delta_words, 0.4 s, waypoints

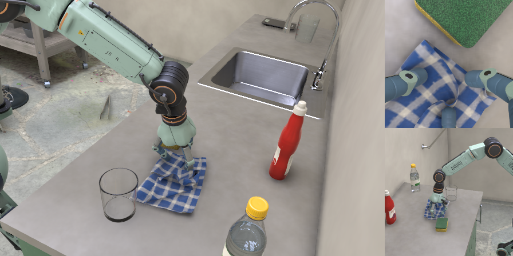R 26 539 645, 17 96 21, 98 -17 -4, 50, tips 0 -35 145, 25 14 145, -31 18 146. Camera 1469, 6 56 82, 99 -11 0

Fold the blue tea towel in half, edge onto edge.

R right 10 down 2 away 4 ccw 5 open 5t500496501i507504501m498502500
